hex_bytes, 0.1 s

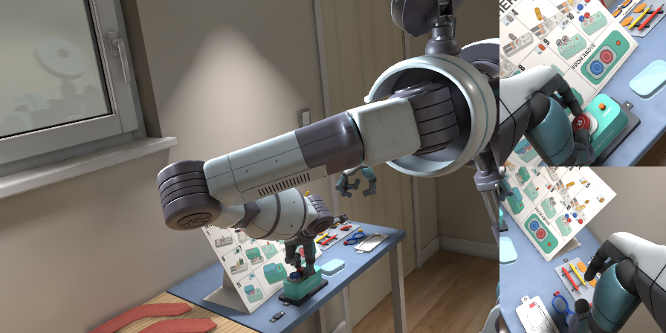R 310 559 1580, 0 100 0, -97 0 23, 21, tips 24 29 133, 25 86 135, 9 54 92. L 64 673 1291, -5 100 -1, 49 2 -87, 12, tips 24 -35 133, 26 -81 135, 9 -54 87. Base. Camera 740, -3 24 97, 99 14 0

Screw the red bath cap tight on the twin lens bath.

800800800800800800D478008008008008008008008008008008008008097E8872FFF80A83080F8087CC8118007FE811800800800
